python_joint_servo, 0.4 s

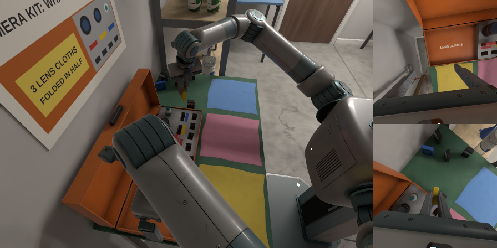R joints 118 33 -104 87 -81 98 -70, 677 -255 927, 13 -23 -96, -86 -51 0, 15. L joints 130 37 -110 81 -60 101 -139, 622 283 1019, 0 0 -100, 0 -100 0, 128. Torso joints 463. Base. Camera 535 423 1503, 12 -64 -76, -99 -16 -2
right.servo_j([2.060, 0.568, -1.814, 1.519, -1.418, 1.716, -1.218])
right.gripper.move(0.015)
left.servo_j([2.274, 0.654, -1.918, 1.417, -1.051, 1.758, -2.426])
left.gripper.move(0.128)
torso.move(0.463)
base.move(0.000, 0.000, 0.000)

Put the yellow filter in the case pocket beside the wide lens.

right.servo_j([2.056, 0.377, -1.821, 1.407, -1.319, 1.768, -0.837])
right.gripper.move(0.014)
left.servo_j([2.274, 0.654, -1.918, 1.416, -1.051, 1.758, -2.427])
